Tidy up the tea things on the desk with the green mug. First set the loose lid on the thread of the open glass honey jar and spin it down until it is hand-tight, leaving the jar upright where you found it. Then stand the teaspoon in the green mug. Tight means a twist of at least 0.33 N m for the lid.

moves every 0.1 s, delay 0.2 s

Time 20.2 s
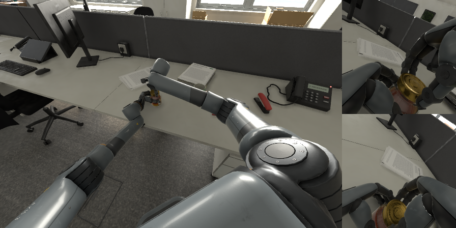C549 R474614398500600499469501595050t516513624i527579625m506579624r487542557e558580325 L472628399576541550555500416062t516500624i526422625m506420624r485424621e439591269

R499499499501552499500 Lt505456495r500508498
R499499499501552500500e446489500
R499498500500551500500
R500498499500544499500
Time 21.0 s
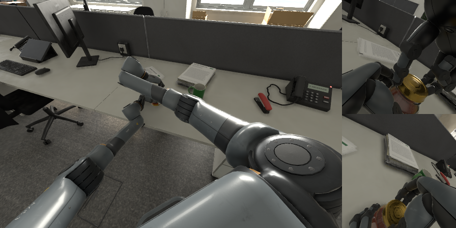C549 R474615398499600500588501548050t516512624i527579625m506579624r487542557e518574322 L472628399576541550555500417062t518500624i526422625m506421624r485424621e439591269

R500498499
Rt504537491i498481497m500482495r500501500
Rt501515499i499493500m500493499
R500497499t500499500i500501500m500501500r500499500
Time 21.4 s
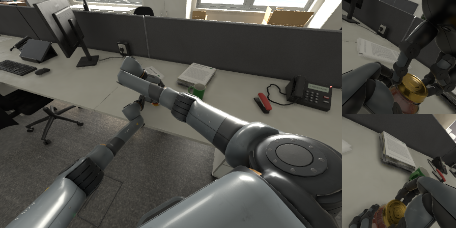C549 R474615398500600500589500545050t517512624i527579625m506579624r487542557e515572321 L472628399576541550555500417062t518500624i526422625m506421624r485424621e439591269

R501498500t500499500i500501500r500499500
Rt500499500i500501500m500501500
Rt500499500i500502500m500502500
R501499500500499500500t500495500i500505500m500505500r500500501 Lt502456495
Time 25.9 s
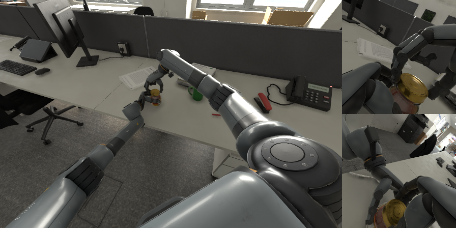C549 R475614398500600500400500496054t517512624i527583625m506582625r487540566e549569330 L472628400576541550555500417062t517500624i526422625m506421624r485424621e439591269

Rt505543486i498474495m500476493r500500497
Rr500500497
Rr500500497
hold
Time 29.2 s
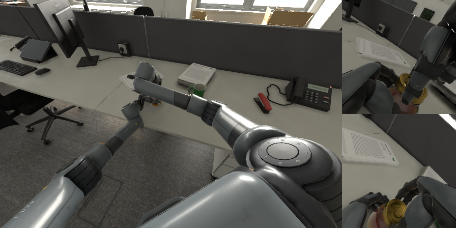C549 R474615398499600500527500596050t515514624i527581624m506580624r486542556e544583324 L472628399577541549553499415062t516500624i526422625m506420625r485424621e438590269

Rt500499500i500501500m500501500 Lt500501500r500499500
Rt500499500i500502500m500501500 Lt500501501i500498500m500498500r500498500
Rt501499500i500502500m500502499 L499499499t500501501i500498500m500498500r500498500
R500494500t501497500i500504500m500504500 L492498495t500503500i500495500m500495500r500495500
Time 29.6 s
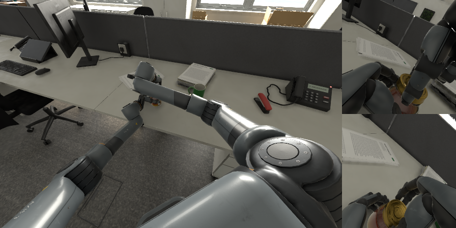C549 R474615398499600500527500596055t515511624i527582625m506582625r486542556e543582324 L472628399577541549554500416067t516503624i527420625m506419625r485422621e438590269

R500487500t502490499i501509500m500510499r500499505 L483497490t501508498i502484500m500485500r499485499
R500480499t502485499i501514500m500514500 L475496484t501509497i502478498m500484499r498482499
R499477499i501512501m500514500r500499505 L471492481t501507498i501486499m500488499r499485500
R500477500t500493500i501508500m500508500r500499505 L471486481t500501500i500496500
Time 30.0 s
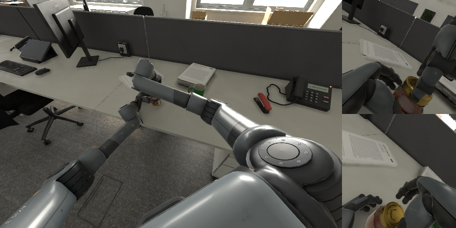C549 R474611398499600500528500596067t516505623i527589625m506589625r487542559e543581325 L467627396576541550554500416082t516508623i528409625m506409625r484412621e432591267

R500479500i500501500m500501500r500499505 L475481483t500498501
R501482500t500500501i500498499 L479479486t500497501
R500485500 L484479489t500496501i500501500
R500488500r500500501 L488483492t500496501
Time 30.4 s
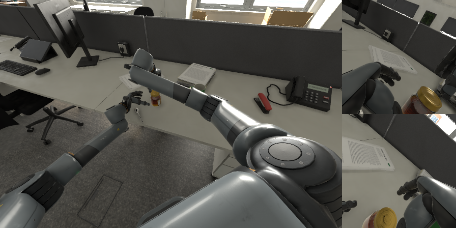C549 R474601398499600500528500596087t517495623i528598625m506599625r487540565e542578326 L455620388576541550555500416094t517511622i528400625m506401624r483401621e414590259

R500491500t500501500e500494503 L491487495t500496501
R500495500e501495502 L495494497
L498498499
hold
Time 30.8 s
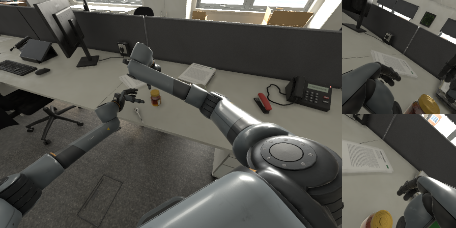C549 R474596398499600500528500596085t517496624i528597624m506598625r487540566e542576327 L451613385577541550554500416089t517507624i528401625m506401624r483401621e405585255

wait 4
R500500500
hold
hold
R500500500i500501500m500499500
Rt500498500i500503500m500486498
Rt500495499i500505500m500460483
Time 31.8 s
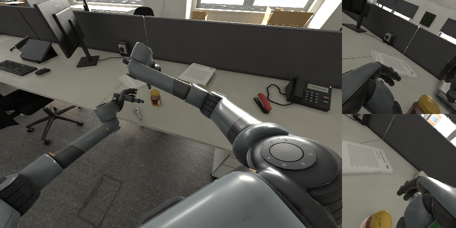C549 R474597398499600500528500596085t517496624i528597624m506598625r487540566e542575328 L450613385577541549554500416088t517506624i528401625m506401624r483401621e404584255

Rt500492499i501506500m500453465
Rt500493498i500505499m500463454
Rt500495499
hold
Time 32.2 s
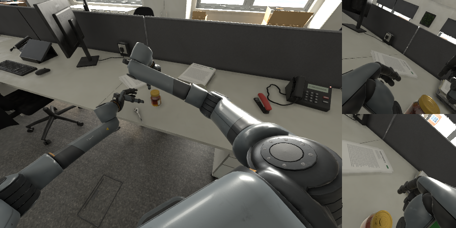C549 R474597398499600500528500596071t517490623i529604624m506554601r487540566e542575328 L450613385577541549554500416088t517506624i528401625m506401624r483401621e404584255

hold
hold
R497503495501494500500t500505502i499490502m500499499 L498498494
R494506490502487499500t500511502i498484501 L495496488500501501500
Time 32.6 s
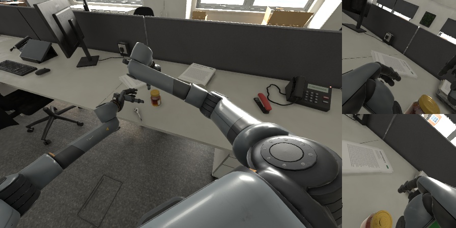C549 R474597398499600500528500596071t517487622i529605624m506544576r487540566e542575328 L450613385577541549554500416088t517506624i528401625m506401624r483401621e404584255

R493508486502480498500t500511502i498485499 L492494482500501502500
R490509484502476498500t500510500i499489493 L491493479500502503500
R490511483503475498500t500509497i499489487 L490493478501502503500
R490512482503475498500t500510491i499489486 L490493478501502503500
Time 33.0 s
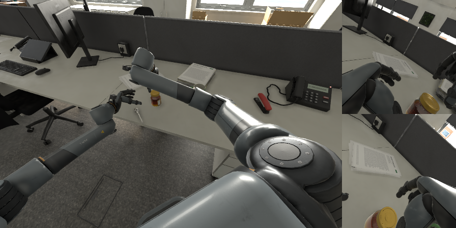C549 R471599394501600503505497600052t517497624i527589624m506543575r487540567e546578327 L448611379576543549553501415088t517506624i528401625m506401624r483401621e400583251

R490511483503474498500t500513485i499489490 L490493478501502502500
R490510483502474499500t500511486i499490496e520502497 L490493478500502502500
R490511483502475499500t500511491i499494499 L490493478500502503500
R491511483503475498500t500510497i499495500 L490493479501502503500
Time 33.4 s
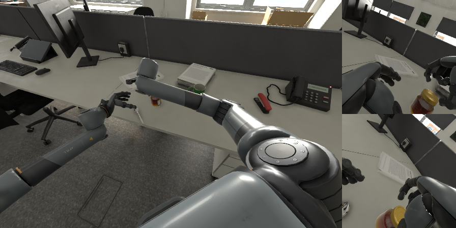C549 R467604386502600509466492594031t517512613i527575609m506543575r487540567e554582324 L443608369575545547551505414088t517506624i528401625m506401624r483401621e392580242

R491511483503475498500t501503499i500497499 L490493479501502502500
R490511483502475499500t501508498i499489496m500500498r500500498 L490493478501503502500
R490511484502474499500t500501500i500499500m500501500r500500501 L490493478501503503500
R491511483502474498500t500502500r500500501 L490493478500502503500
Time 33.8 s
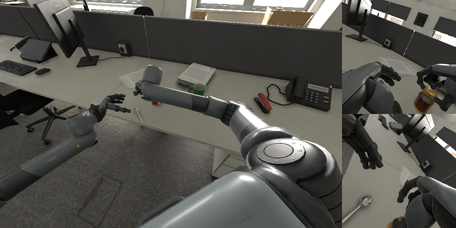C549 R463609379500599514433490573018t517521607i526568608m506543575r487540566e561582323 L439605359575548546549508413088t517506624i528401625m506401624r483401621e386576234

R491512484503475498500i500501501m500500501r500500501 L491493478500502502500
R491512484503475498500t501509498i500491497m500500498r500500498 L490493478501502502500
R491513485502475498500t500501500i500499500m500499500r500500499 L490493479501502503500
R492514486502475499500i500504502m500500501r500500501 L490493479500502503500
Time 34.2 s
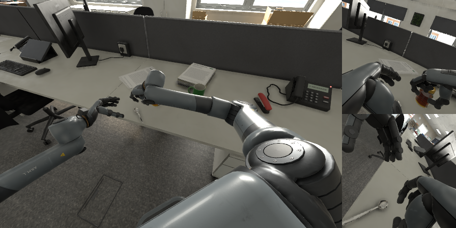C549 R458614371497598518410490541014t518524607i526566608m506544575r487540567e565581323 L435602349574551544546511412088t517506624i528401625m506401624r483401621e381570225

R492517487503474499500t499497501r500500501 L491493480500502502500
R493519488503474498500i500504501 L492494482500502502500
R495524492502477498500 L493495485
R497529496502480498500 L494496488501501501500
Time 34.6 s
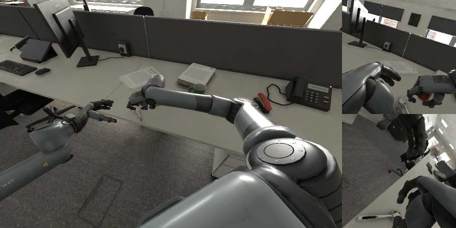C549 R454621365492598521400491503013t517525607i526567609m506544575r487540567e565579324 L431599340573554543543513411088t517506624i528401625m506401624r483401621e378565215

R498526499502484499500 L495497489501501501500
R499519501501489499500 L496497490500501501500
R500510500501494500500
R501503500
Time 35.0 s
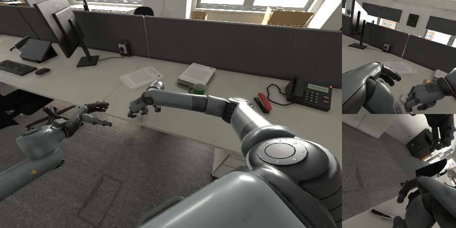C549 R453632364488597521403494475014t517525607i526568609m506544575r487540567e562579325 L428597334572555542541515410088t517506624i528401625m506401624r483401621e378562209

L500500500
hold
hold
R500502500
R501505501500500499500
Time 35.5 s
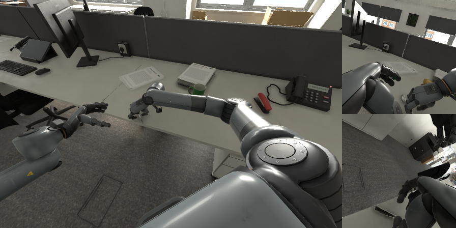C549 R453634364487597521404494472014t517525607i526568609m506544575r487540567e561580324 L428597334572555542541515410088t517506624i528401625m506401624r483401621e378560208

R501506501
R501505501
R501505501
R500505501
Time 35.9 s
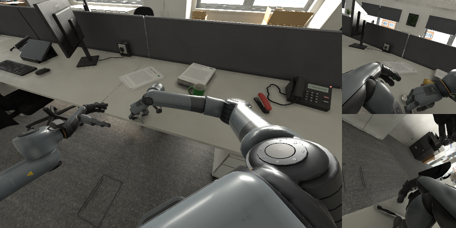C549 R453635364488597521404494472014t517525607i526568609m506544575r487540567e560580324 L428597334572555542541514410088t517506624i528401625m506401624r483401621e378560208

R500506500
R500506500
R500505500
R500505500
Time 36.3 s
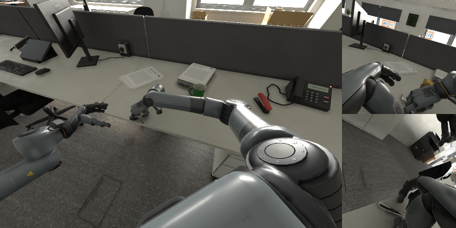C549 R453638364488597521404494472014t517525607i526568609m506544575r487540567e560581324 L428597334572555542541514410088t517506624i528401625m506401624r483401621e378560208

R500505500
R500500500
hold
hold
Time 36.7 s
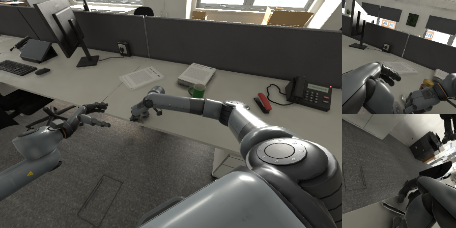C549 R453640365488597521404494472014t517525607i526567608m506544575r487540567e559582324 L428597334572555542541515410088t517506624i528401625m506401624r483401621e378560208

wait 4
Rt500505500i499495500
hold
hold
Ri499495500
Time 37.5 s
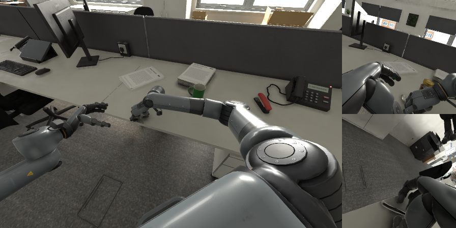C549 R453639364488597521404494472011t517527607i526566609m506544575r487540567e560582324 L428597334572555542541515410088t517506624i528401625m506401624r483401621e378560208

Ri499495500
Rt500501500
Rt500502500i500495500
Rt500503500i500495500
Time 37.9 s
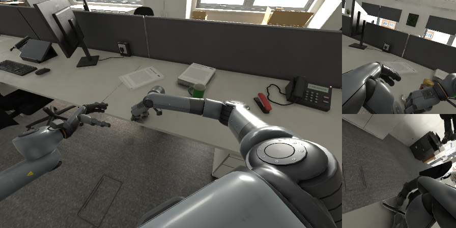C549 R453640364488597521404494472004t517530607i525559609m506544575r487540567e560582324 L428597334572555542541515410088t517506624i528401625m506401624r483401621e378560208

Rt500504500i500495500
Rt500504500i500495500
Rt500504500i500496500
Rt500500499i500499500
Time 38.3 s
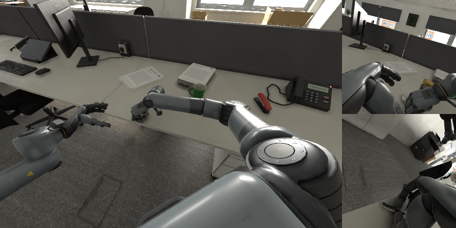C549 R453640364488597521404494472000t517534607i525554609m506544575r487540567e560582324 L428597334572555542541515410088t517506624i528401625m506401624r483401621e378560208

Rt501503498i500498498m500500498r500500499
Ri500497497m500500497r500500497
Rt501504499i500496498
Rm500500497r500500497
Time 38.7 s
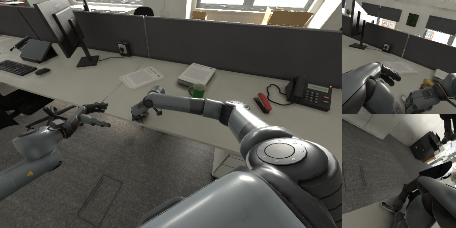C549 R453639364488597521404494472000t517535607i524552609m506544574r487540566e560582324 L428597334572555542541515410088t517506624i528401625m506401624r483401621e378560208

Rm500500497r500500497
Rm500500497r500501498
hold
R500498501
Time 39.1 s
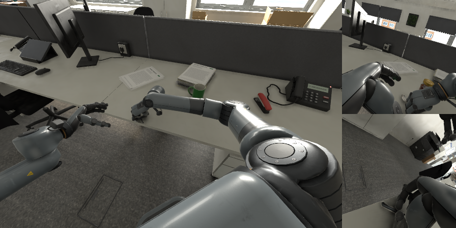C549 R453639364488597521404494472000t517535607i524552608m506544570r487540562e560582324 L428597334572555542541515410088t517506624i528401625m506401624r483401621e378560208

R499493503
R498487504
R498484504
R502475507497503501500
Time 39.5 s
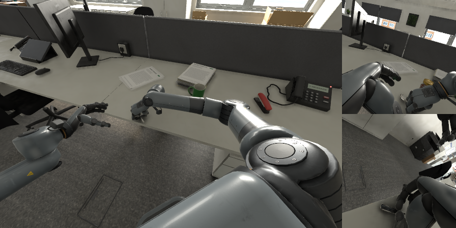C549 R453637365488597521404494472000t517535607i524552609m506544569r487541562e559581324 L428597334572555542541514410088t517506624i528401625m506401624r483401621e378560208

R508462512494507504500
R516456514491511506500
R523458515489514508500
R528460516487516510500
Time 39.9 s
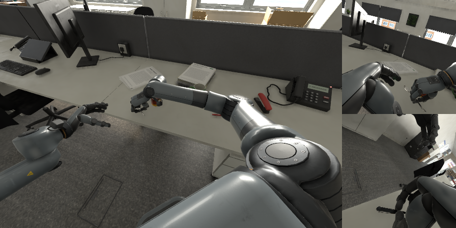C549 R455624369486598516403489479000t517535607i524551609m506544569r487541562e561577326 L428597334572555542541514410088t517506624i528401625m506401624r483401621e378560208

R529461516486517510500
R530461515486517510500
R530462515486517510500e527487492
R532465516485518511500e527486491
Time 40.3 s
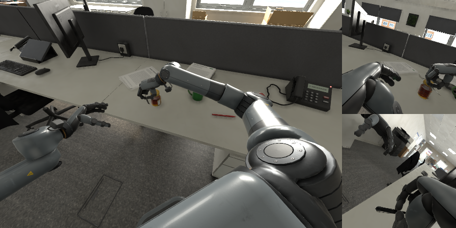C549 R466606376474597501404474507000t517535607i524551609m506544569r487541562e573573324 L428597334572555542541514410088t517506624i528401625m506401624r483401621e378560208

R534470517484519512500
R536478518483520512500
R536484517483520512500
R536490517483521513500
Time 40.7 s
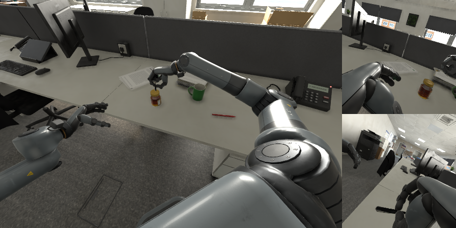C549 R480591383457589489416464541000t517535607i524551609m506544569r487541562e585568320 L428597334572555542541515410088t517506624i528401625m506401624r483401621e378560208

R535495517483521513500
R535498516483521512500
R535499516484521512500
R535499516484521512500e519487483
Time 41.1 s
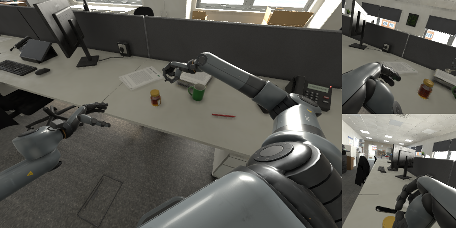C549 R496587390436575484441466574000t517535607i524551609m506544569r487541562e596566312 L428597334572555542541515410088t517506624i528401625m506401624r483401621e378560208

R535499515483521512500e517483485
R536499515483520512500e515481486
R535500515484520512500
R535499515484521512500
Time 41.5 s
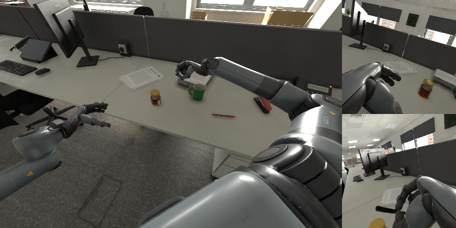C549 R511586398419558490474481595000t517535607i524551609m506544569r487541562e604561305 L428597334572555542541514410088t517506624i528401625m506401624r483401621e378560208

R535499514483521512500
R534499514483521512500
R534500515483521512500
R531500514486519511500
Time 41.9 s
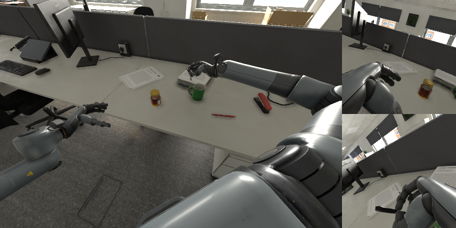C549 R526585405409541504506505600000t517535607i524551609m506544569r487541562e609550301 L428597334572555542541515410088t517506624i528401625m506401624r483401621e378560208

R526500511489515508500
R522500508490512507500e497482499
R521501508491511507500e499489500
R520502509492510506500t501504498i500496498e502500498 Le501500500
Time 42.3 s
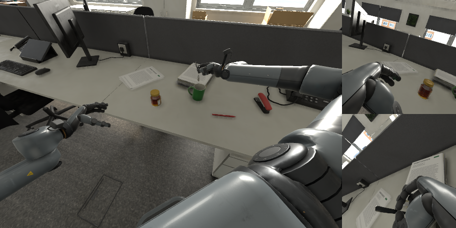C549 R538584411407530520529528592000t517535607i524551609m506544569r487541562e608537300 L428597334572555542541514410088t517506624i528401625m506401624r483401621e378560208

R519505508493509504500e503506498 Le501500500
R513504505496506503500
hold
R500500500500501500500
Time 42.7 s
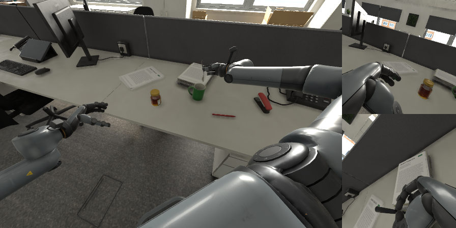C549 R546586415408526530538540583000t517535607i524551609m506544569r487541562e608536299 L428597334572555542541515410088t517506624i528401625m506401624r483401621e378560208

hold
hold
R503501504499501503500e500507501
R501502504497501507500
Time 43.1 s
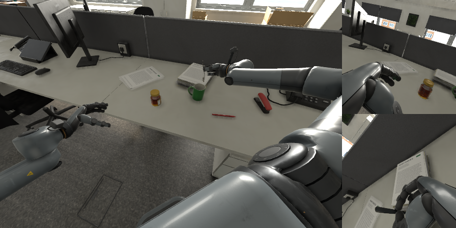C549 R546586415408525530539541583000t517535607i524551609m506544569r487541562e608536299 L428597334572555542541514410088t517506624i528401625m506401624r483401621e378560208

R499502503496500508500
R501507503495499510500
R503516504493499515500
R506526502493500513500
